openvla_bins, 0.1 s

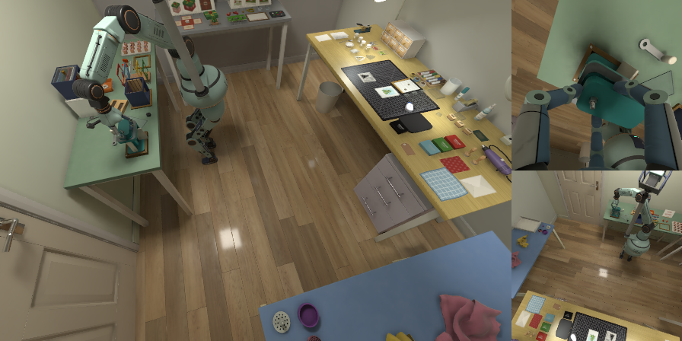R -662 -193 1030, -2 49 87, -27 -84 47, 54, tips 0 -31 145, 32 18 146, -32 19 146. Base. Camera 1760, 1 -51 -86

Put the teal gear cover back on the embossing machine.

128 128 128 128 127 128 71 128 128 128 128 128 128 128 128 128 128 128 128
